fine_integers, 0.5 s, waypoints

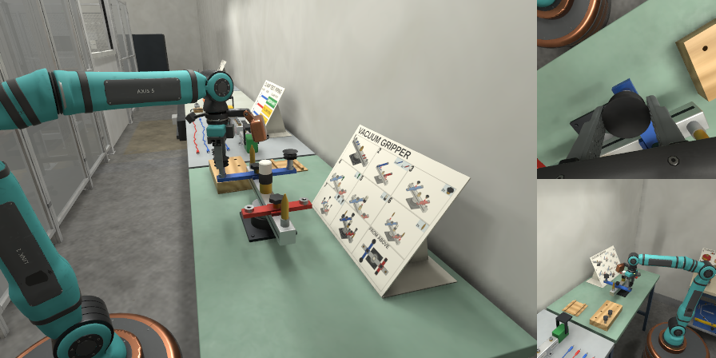R 528 -21 172, 0 0 -100, 64 77 0, 48. Camera 90 -813 513, 56 72 -41, 78 -62 -2
52792,-2096,17226,10747,29511,-8,4817

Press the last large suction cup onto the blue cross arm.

52809,-2053,17222,10822,29539,5,6217
